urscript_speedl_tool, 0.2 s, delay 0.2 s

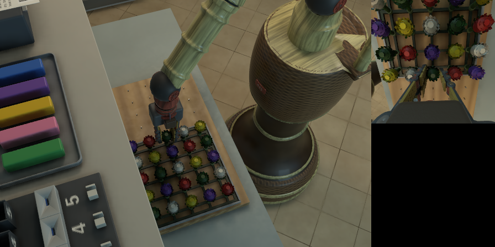R -32 1186 656, 0 100 0, -94 0 -35, 33. Camera 1272, 2 86 51, 100 -2 0

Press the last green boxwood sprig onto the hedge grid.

speedl(in_tool([0.000, 0.000, 0.000, 0.00, 0.00, 0.00]), a=5)
rq_move(162)
